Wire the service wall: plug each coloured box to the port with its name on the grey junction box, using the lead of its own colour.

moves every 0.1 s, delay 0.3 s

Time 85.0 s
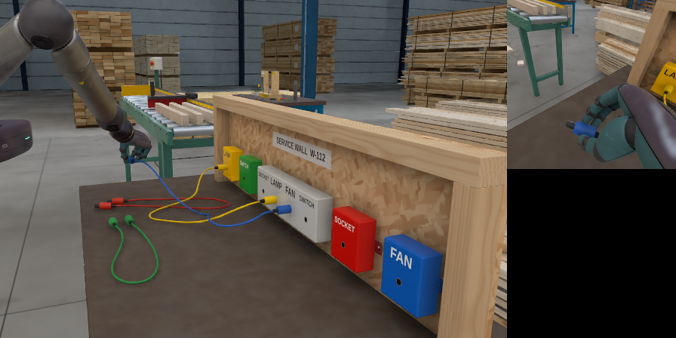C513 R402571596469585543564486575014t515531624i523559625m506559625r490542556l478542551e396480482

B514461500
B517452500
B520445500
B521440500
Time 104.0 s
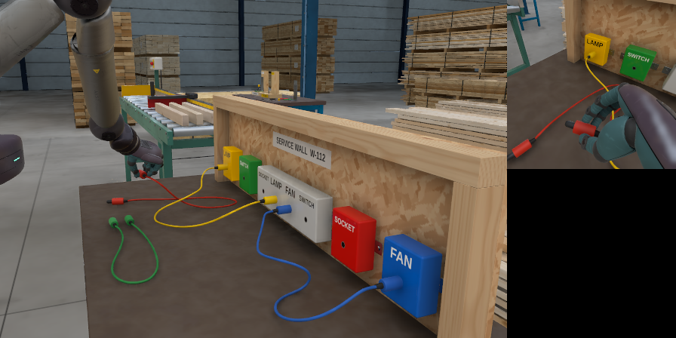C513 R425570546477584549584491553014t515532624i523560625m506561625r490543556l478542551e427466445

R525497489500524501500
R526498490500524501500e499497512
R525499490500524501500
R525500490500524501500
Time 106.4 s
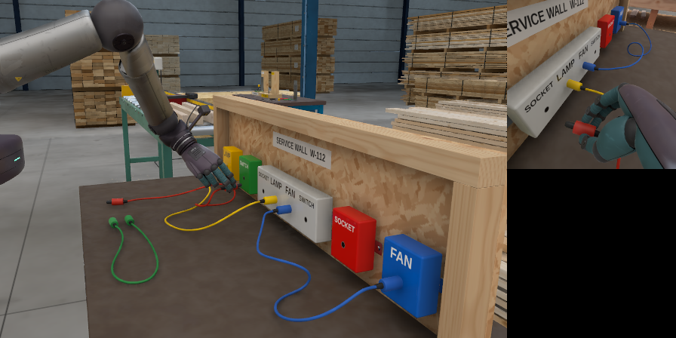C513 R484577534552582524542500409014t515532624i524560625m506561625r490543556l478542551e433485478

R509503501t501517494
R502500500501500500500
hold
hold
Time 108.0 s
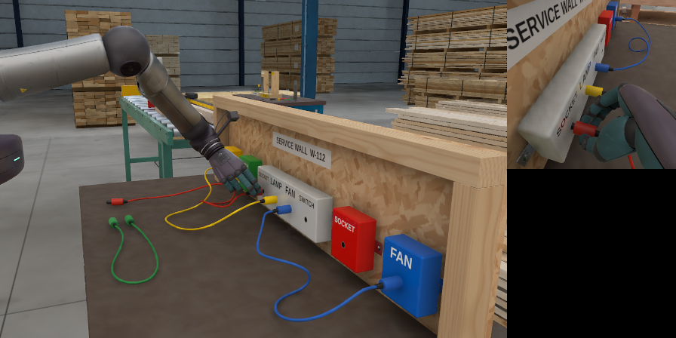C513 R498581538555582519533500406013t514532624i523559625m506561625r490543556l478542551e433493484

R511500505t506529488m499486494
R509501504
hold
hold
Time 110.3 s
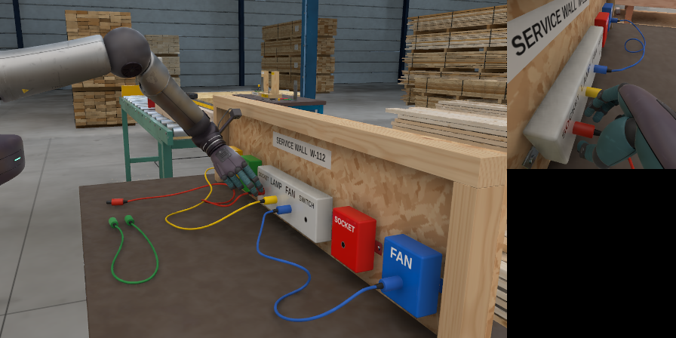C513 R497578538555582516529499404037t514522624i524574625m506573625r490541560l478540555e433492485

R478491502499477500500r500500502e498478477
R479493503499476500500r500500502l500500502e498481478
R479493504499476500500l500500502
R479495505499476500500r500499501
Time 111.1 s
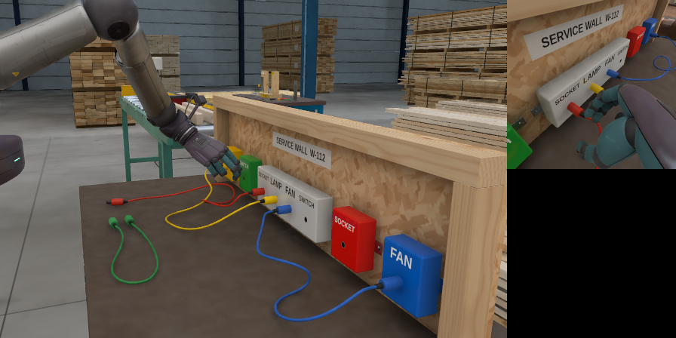C513 R481569541542583537570497428035t515522624i524572625m506572625r490541566l478539560e431475471

R480499506500476500500
R480499507499476500500
R480500507499476499500e500496482
R480500507499476499500e500498481
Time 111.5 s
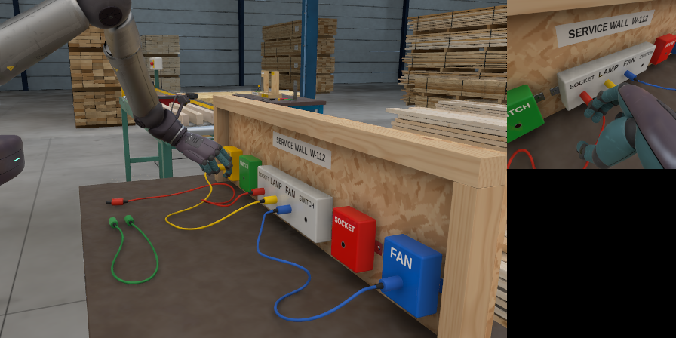C513 R474569544530583547587496451035t515522624i524572625m506572625r490540566l478539560e429470466

R480500507500476499500
R480500507500476499500
R480501508500475499500
R481502507500477499500
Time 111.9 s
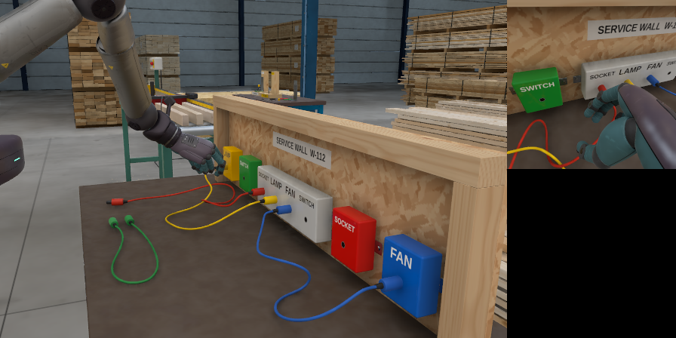C513 R467569547516583553597495478035t515522624i524572625m506572625r490540566l478539560e429468460

R487501505500484500500
R493500502500492500500
hold
hold
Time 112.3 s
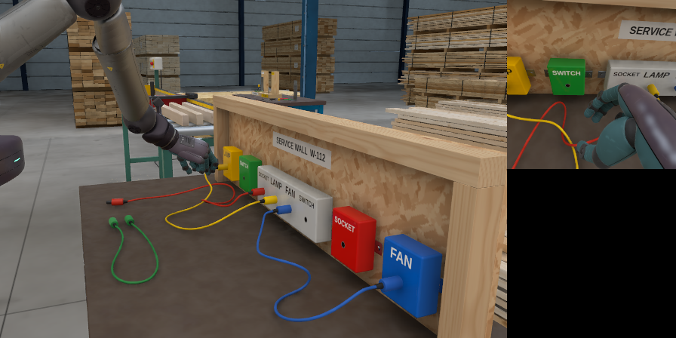C513 R459570550502584555600494507035t515522624i524572625m506572625r490540566l478539560e429468454

hold
R493500502500492500500
R487501506500484499500
R482502508500478499500
R481502508500476499500
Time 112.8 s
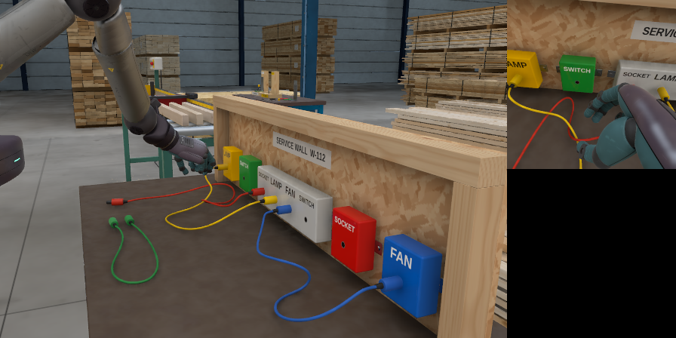C513 R458570551498584555599494514035t515522624i524572625m506572625r490540566l478539560e429469453

R480503509501475499500
R480503509501475499500
R481504509501476499500
R481504509500476499500
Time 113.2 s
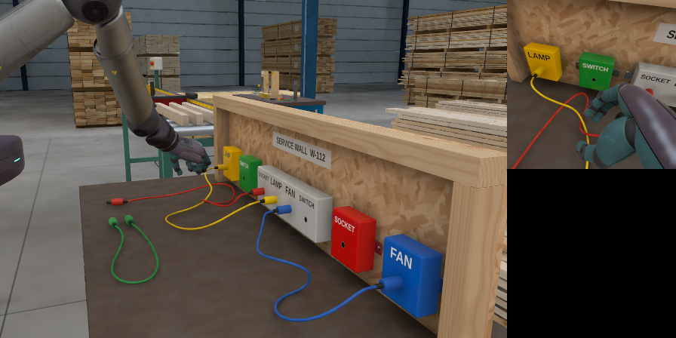C513 R452571553487584553594493535035t515522624i524572625m506572625r490540566l478539560e430470450

R481504509500476499500
R480504509500476499500
R480504509501476499500
R480504510501476499500
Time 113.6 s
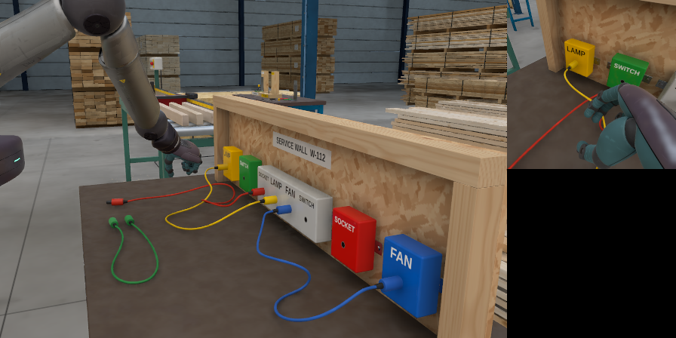C513 R445572557473584547579492560035t515522624i524572625m506572625r490540566l478539560e432476447

R481505510501476499500
R481505510501476499500
R480505510501476499500
R480505510501476499500
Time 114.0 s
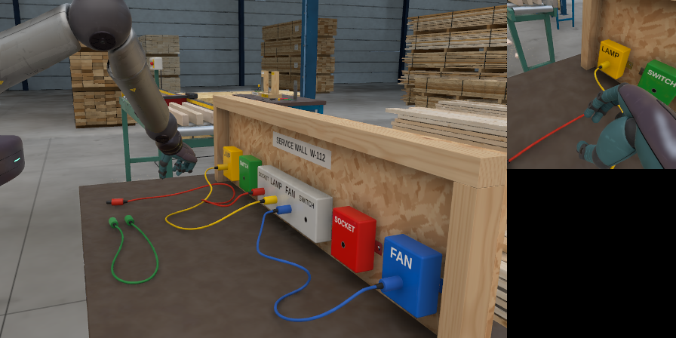C513 R438574560462584538559491580035t515522624i524572625m506572625r490540566l478539560e435482446

R480505510501476499500
R480506510501476500500
R480506510501476500500
R480506509501476500500
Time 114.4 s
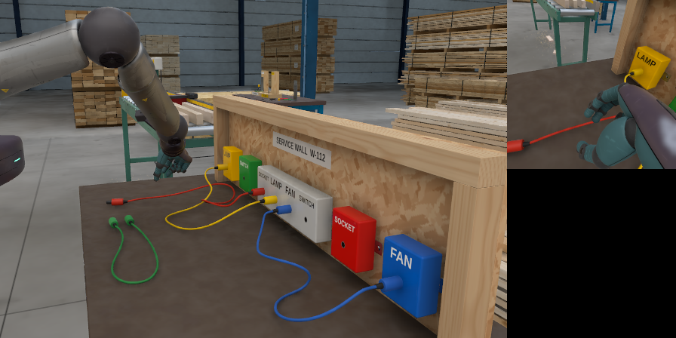C513 R431576564453585525530489595035t515522624i524572625m506572625r490540566l478539560e437491451

R480506509501476500500
R479506510502476500500
R479507510502476499500
R478508510501477499500
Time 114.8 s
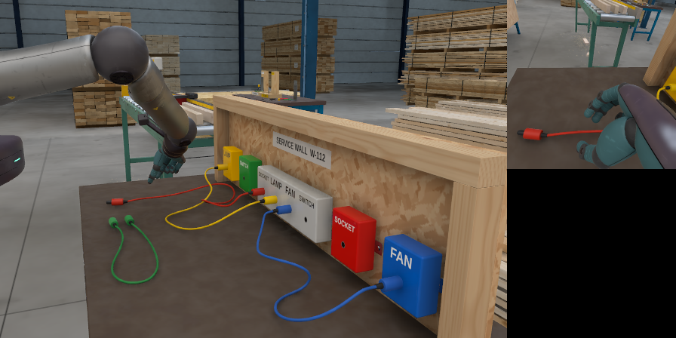C513 R425579566448585513505488599035t515522624i524572625m506572625r490540566l478539560e439496457

R476510510501480499500
R475510510500485500500
R481507507500491500500
hold
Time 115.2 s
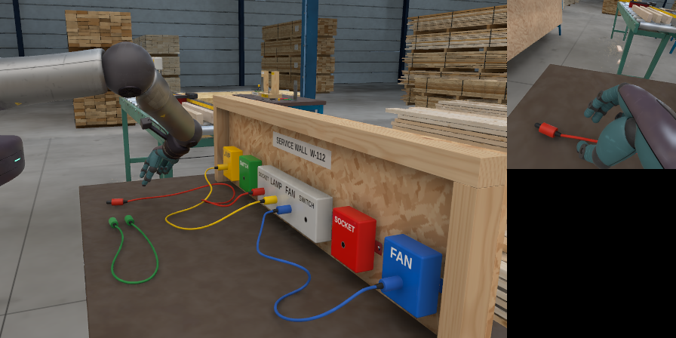C513 R418581569447585499477486596035t515522624i524572625m506572625r490540566l478539560e439502467

hold
hold
R492502496501504500500
R484506493501509500500
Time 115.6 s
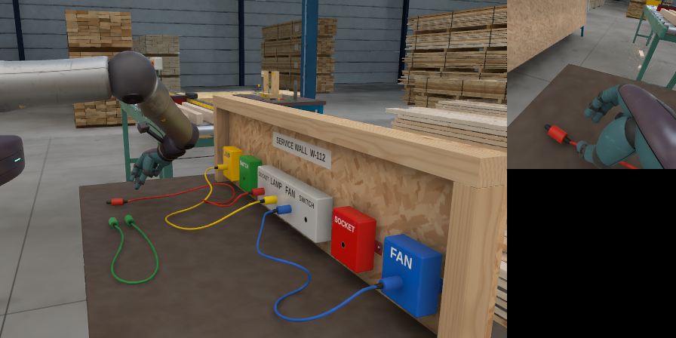C513 R411584572448585492464487592035t515522624i524572625m506572625r490540566l478539560e437505475

R477512490500513500500
R475516489500516500500
R477519490500515500500
R481519491500512500500
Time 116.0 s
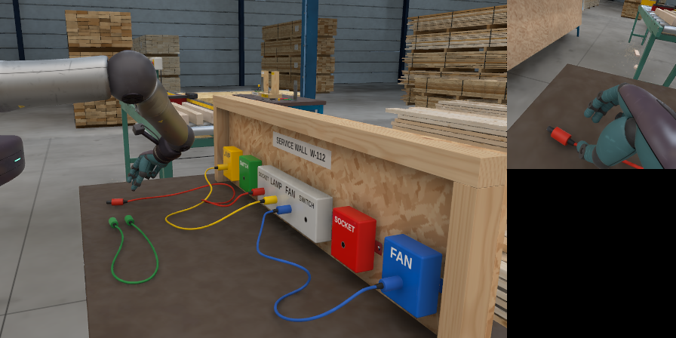C513 R407586571447585497471486595035t515522624i524572625m506572625r490540566l478539560e438505471

R486518494500507500500
R491516496t500504501i500496500m500495500
R495513498
R497510498t500504500i500495500m500495500
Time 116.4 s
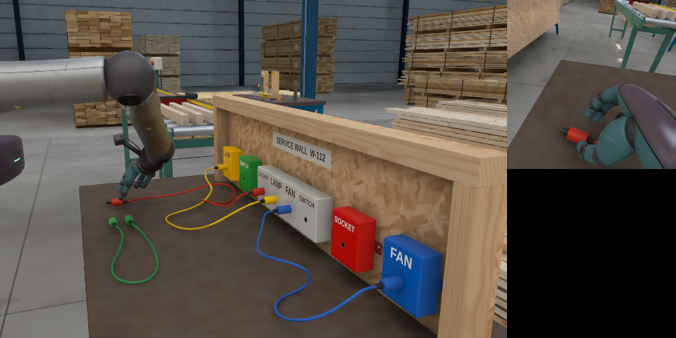C513 R401592568447585504485486598035t515522624i524572625m506572625r490540566l478539560e439505466

Rt500505500i500495500m500495500
R499502499t500505500i500495500m500495500
Ri500495500m500495500
Rt499505500i500495500m500495500
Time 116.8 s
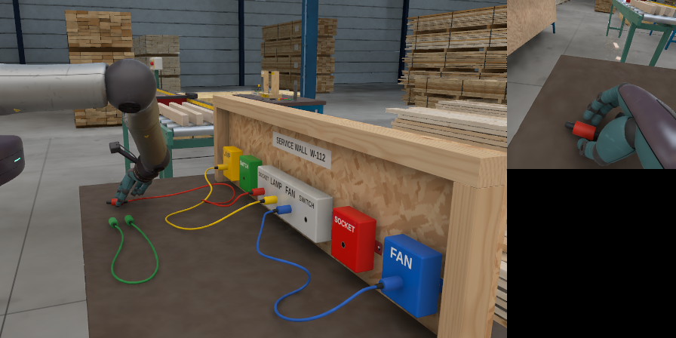C513 R400596568447585505486486598026t515526624i524567625m506566625r490540566l478539560e439509466

R499501499t499505500i500495500m500494500
Rt499501500i500495500m500499500
Rt499507498i500498499m500497498
Rt500517494i499494497m499492496r500501498l501500498
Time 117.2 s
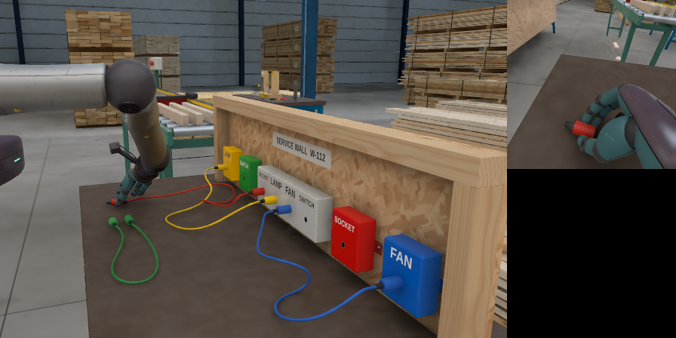C513 R400597568447585505486486598017t516529625i524561626m507561626r490540566l478539560e439509466

Rt501526490i498490495m499488494r500500497
R498499499t502526490i498488495m499487494r500500497l501500497
R492487498r500500497
R485472498500502500500r500500497l501500497
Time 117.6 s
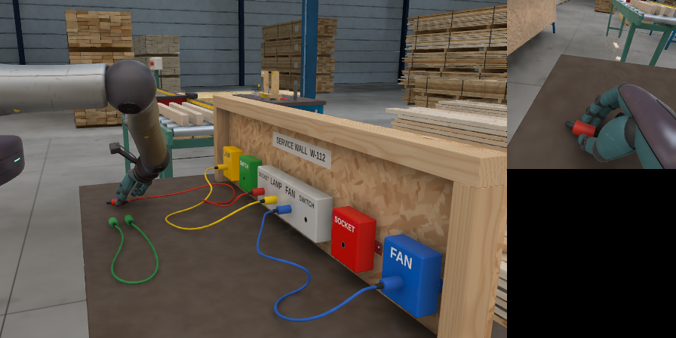C513 R400597568447585505486486598014t516531624i524560625m506561625r490540565l479539559e439509466

R479455496500505500500t501518494i498492498m499490496r500500497
R476444494500509500500r500500497l500500498
R476439491499515500500r500501497l500500498
R477438487499519501500i498491497l500500498
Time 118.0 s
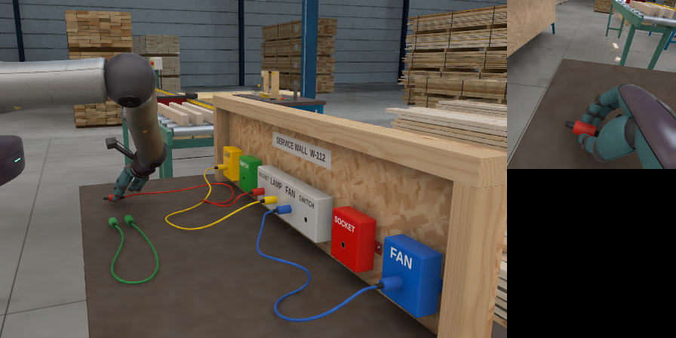C513 R396589568447585506488486598013t516532624i524560625m506561625r490540561l479539555e439503465

R481439482499522501500r500501498l500501498
R485440478499523501500t502521493i498489496m500488495r500501498
R491442473499524501500t502524491i498488495m500487494l500501499
R496444468499524501500t502525490r499501499l500501499
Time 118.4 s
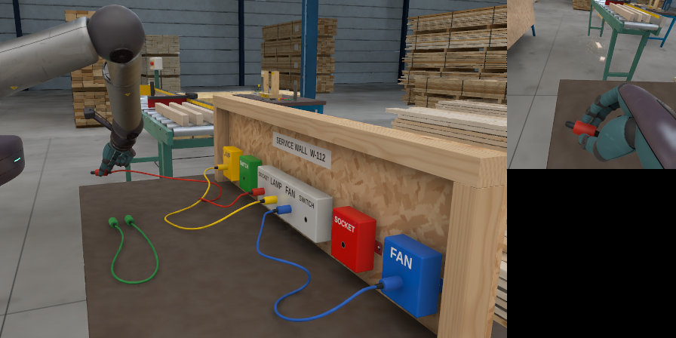C513 R389568564449585515509487599013t516532624i523560625m506561625r490541558l479540553e434480459

R503448462499523501500r499501499
R510452458499523501500l500501499
R517459454500523501500
R522465452500523501500
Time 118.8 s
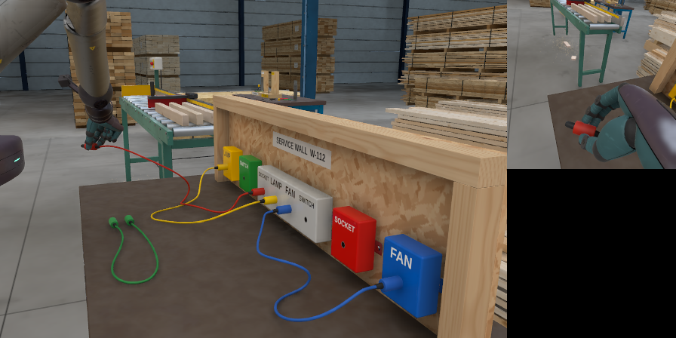C513 R387551557454585527533488594013t516532624i523559625m507560625r490542556l478541551e424462450

R527473450499523501500
R531478449499523502500
R535484449499523502500
R538487450500523502500
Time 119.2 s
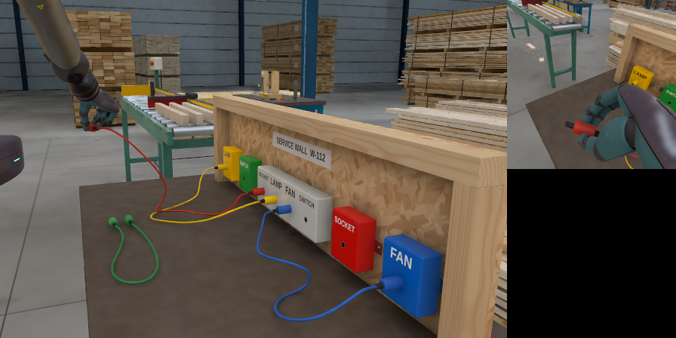C513 R394537541462584538558489581013t516532624i523559625m507560625r490542556l478542551e404444431

R540491450500523501500
R541495451500523501500
R542498452500524501500t502518494i499492497m498490495r500501500
R542501454500524501500i499491497m498489495
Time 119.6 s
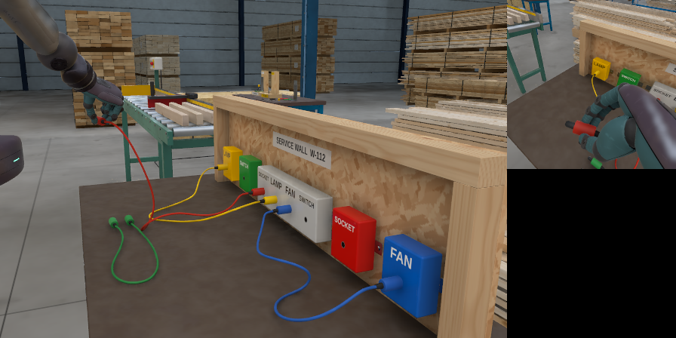C513 R408531523474584548580491559013t516532624i523559625m507560625r490542556l478542551e378438414

R543503455500524501500t502521493i499490497m499488495
R544505455499523501500t502524491i498488496m500487494
R545507456499523501500t502525491
R546509457500524501500t502525490
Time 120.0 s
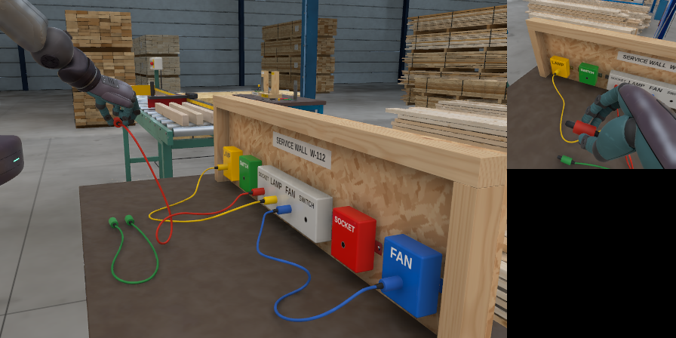C513 R421531509485583553592492538013t516532624i524560625m506560625r490543556l478542551e368437410

R546511458500524501500e511499503
R543511461500523501500e515500503
R530508473500516500500e512500504
R515504486e507499504
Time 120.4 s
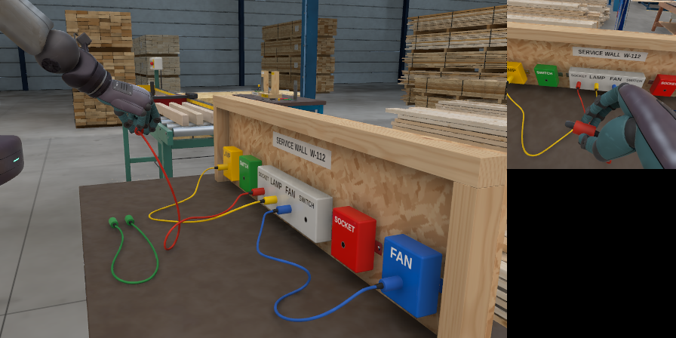C513 R438534494499583556599494511013t516532624i524559625m507560626r490543556l478542551e365436411

Re502499503
Rt501517494i498491497m499490495
R499500500499500500500
Ri499492497
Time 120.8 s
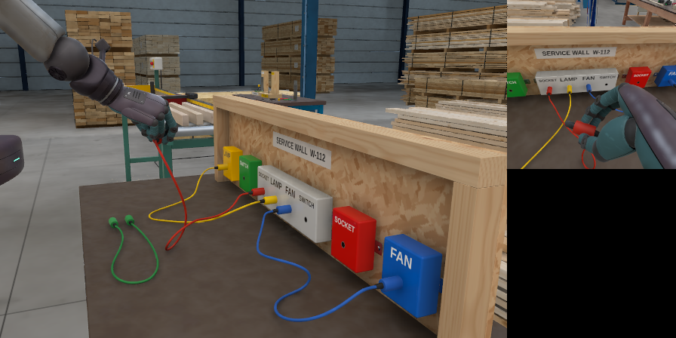C513 R448536485508583555600494493013t516532624i524559625m507560626r490543556l478542551e369437412

Rm499491496
R501500498500501500500
R514504487500508500500
R530510475501516501500
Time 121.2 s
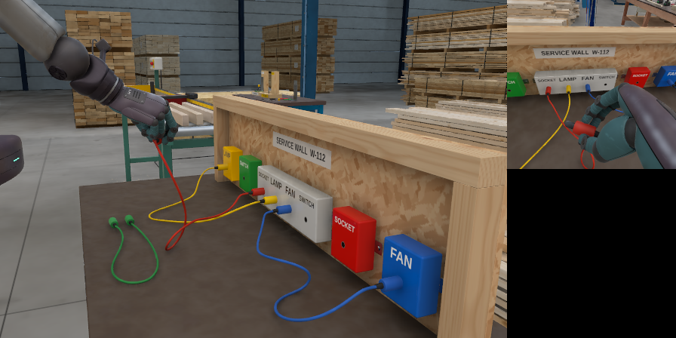C513 R448536485508583555600494493013t516531624i524559625m507560625r490543556l478542551e369436412

R542514466501521501500e528507501
R547517463501523501500e533510501
R547518463500524501500t502520493i498491497m499489495e535512502
R547520465500524501500t502523492i498489496m499488494e537514504
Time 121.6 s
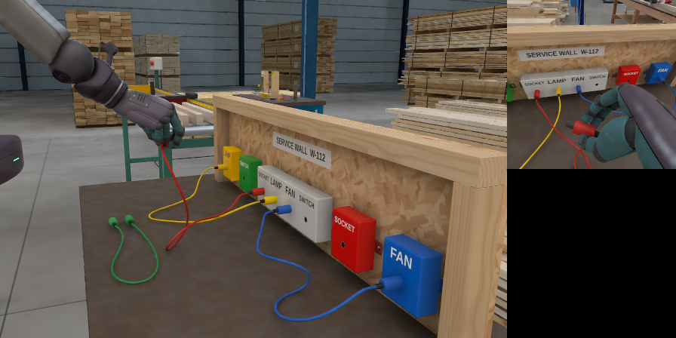C513 R454538480514583554598495482013t516532624i524559625m506560625r490543556l478542551e372436413

R547521467500524500500t502525491i498488496m499487494e539516504
R547522468500524500500e541519505
R547523469501524500500
R548524470501524500500
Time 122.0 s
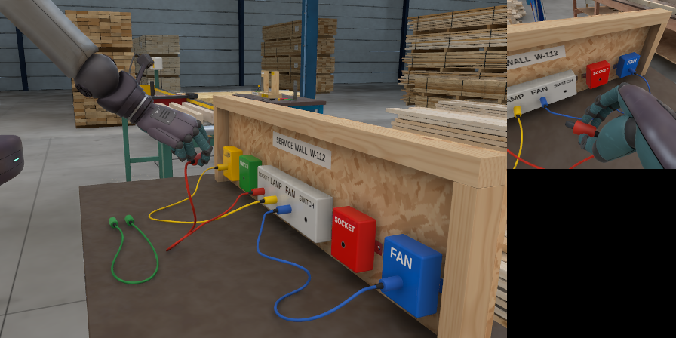C513 R472545468527583549590497456013t516532624i524559625m506560625r490543556l478542551e383440413

R548525472501524500500
R548526474500524500500
R548528477500524500500
R549530479501523500500e544540511
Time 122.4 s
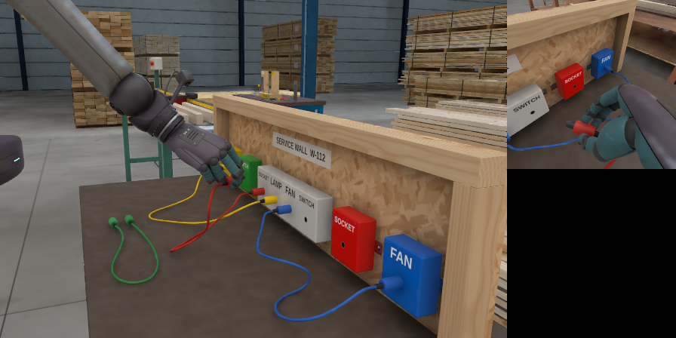C513 R489553457540582541574498433013t516532624i524559625m505560625r490543556l478542551e397448414

R550532482501523500500e544545512
R550535484501521500500
R548536490500517500500
R545537494500512500500
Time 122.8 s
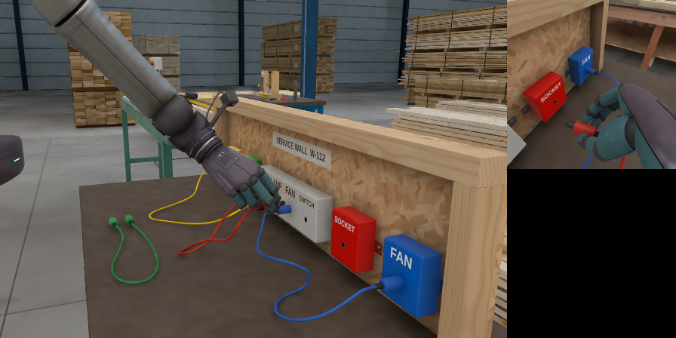C513 R507563449549582530553499415013t516532624i524559625m505560625r490543556l478542551e412459418

R537531499
R527525501
R516514502
Rt501521493i498489496m500489495
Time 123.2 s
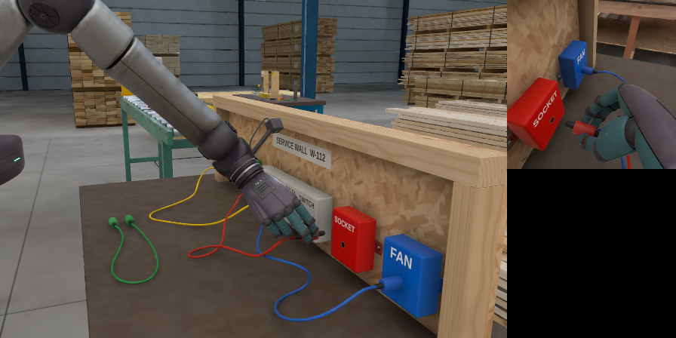C513 R524576445553582520535500406013t516532624i524559625m505560625r490543556l478542551e426476423

Rt500517494i498491496m500491496
hold
Rt500518494i498492497
hold
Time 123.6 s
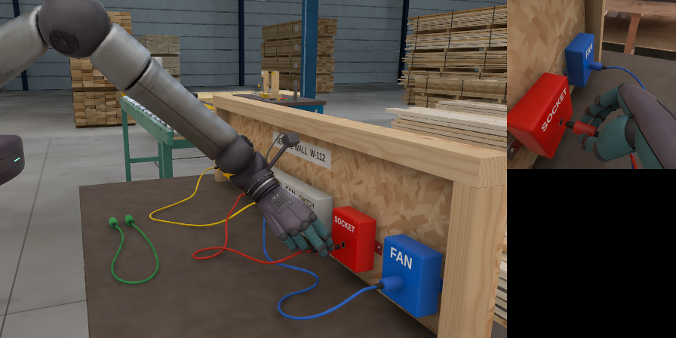C513 R529581445554582520534500406013t516532624i524559625m506560625r490543556l478542551e431484426

R499499500t501521493i498490497m500490496
R500498501500499499500m500490495
R502497502500498499500t501522493i499489496
R505497502m500489495
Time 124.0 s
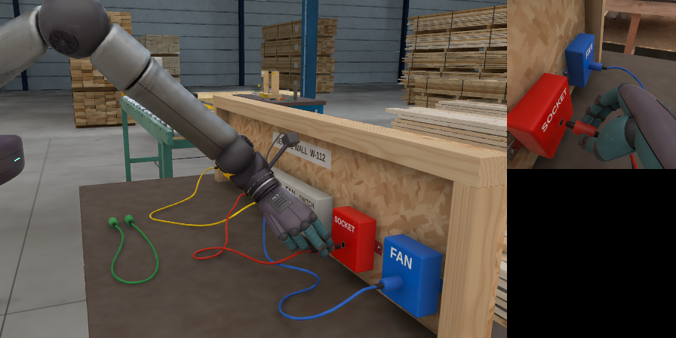C513 R529581445554582520534500406013t516531624i523559625m506560625r490543556l478542551e431484426

R508498502
R508499502
R508500503
R508500505501501499500
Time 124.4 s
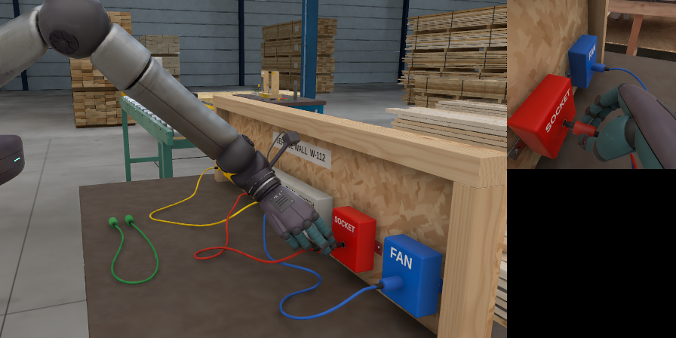C513 R531580446554582520536500407013t516531625i524559625m507560625r490543556l478542551e431484427

R509500507501502499500t502525491
R509500509500503499500t503528489i497488495m499487494
R508500509500503500500t504531487i497487494m499485493
R509500509500503500500
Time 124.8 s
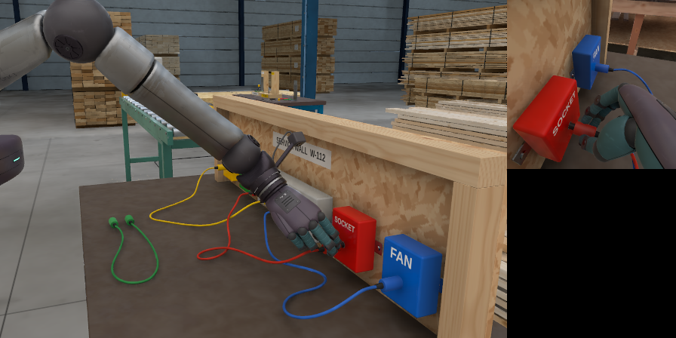C513 R533581447554581520535500406013t515531625i524558625m507560625r490543556l478542551e432486428

R510500510i498487495m498485493
R510500510t506531487
R510500510
hold
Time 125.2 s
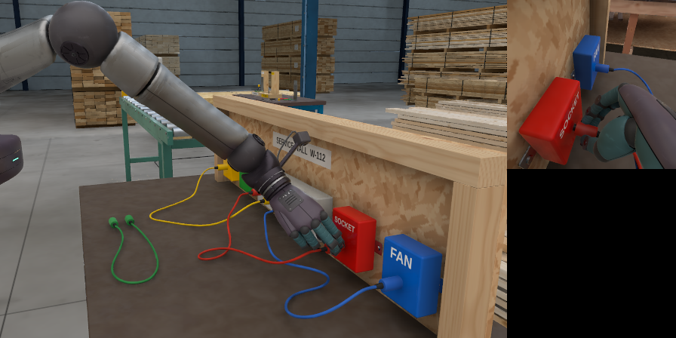C513 R535581447555582517531499405012t512532624i523558624m508560625r490543556l478542551e433488430

R509501509
hold
hold
hold
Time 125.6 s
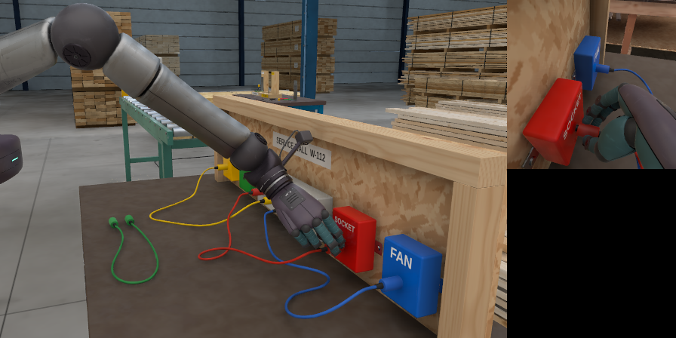C513 R535580448555582517530499405012t510533624i522558624m505561626r490543556l478542551e434489432

hold
R501501503
R497500499500500500500
R497500498
hold
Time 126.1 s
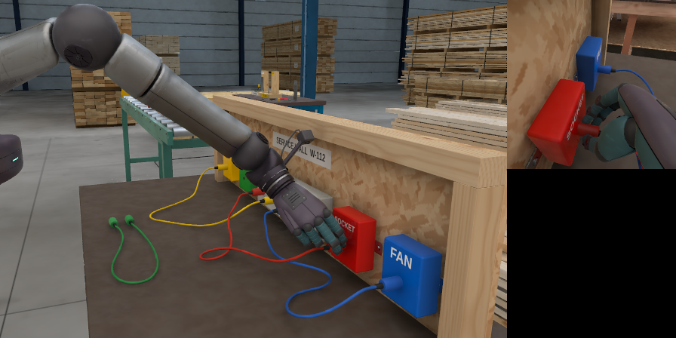C513 R536580448555582517530499405012t510533624i522559625m505562626r490543556l478542551e434489432

hold
hold
R500500500t503516495i499493498m500491497
R501500501t499500500i499500500m500499500
Rt500498500i500502500m500502500
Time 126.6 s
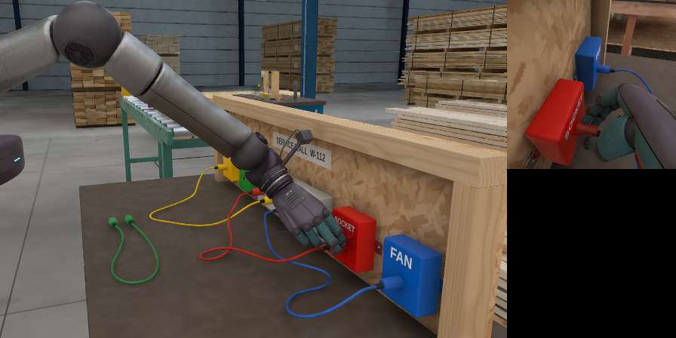C513 R536580448555582517530499405012t512533624i523559625m505561626r490543556l478542551e434488431

Rt500496500i500504500m500504500
Rt502491500i501511500m500510499r500499502l500499501
R498498500t503490500i501513500m500509499r500500504l501497503
R490488499t503494500i501508500r500499503l500499504
R480479500500499500500m501501500r500498506l501499503
